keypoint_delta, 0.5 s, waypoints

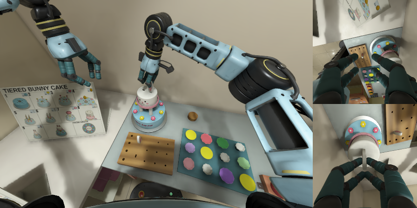R -43 297 393, -23 97 8, -42 -2 -91, 2, tips 19 -10 130, 19 8 130, -19 5 130, -19 -5 130. L -236 217 309, 16 98 -8, 45 0 90, 29, tips 19 23 131, 19 -22 131, -19 -22 131, -19 23 131. Base. Camera 579, 0 75 66, 100 0 0

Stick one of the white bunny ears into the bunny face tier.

R500508500498500496501500505t500503499i500493497m500495497r500506497 L500500501502501503498500495t500500500i500500501m500500501r500500500 B500500500
